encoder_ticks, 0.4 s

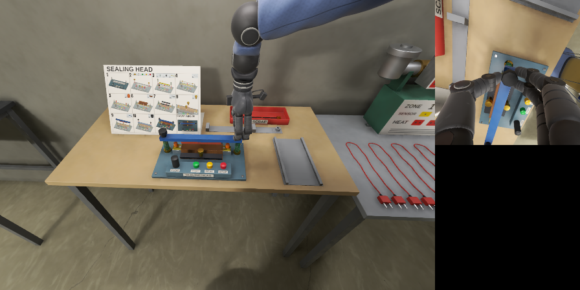R joints 125 30 -123 117 -65 21 -13, 679 -127 120, -1 0 -100, -100 -9 1, 22, tips 0 -21 176, 15 24 178, -15 23 178. Torso joints 603. Base. Head -4 43. Camera 139 -11 574, 72 -5 -69, -7 -100 0
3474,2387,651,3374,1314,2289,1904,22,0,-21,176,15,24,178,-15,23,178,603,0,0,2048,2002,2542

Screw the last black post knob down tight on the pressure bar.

3446,2403,693,3373,1273,2276,2422,7,0,-2,168,15,6,172,-15,7,172,604,0,0,2048,2002,2542
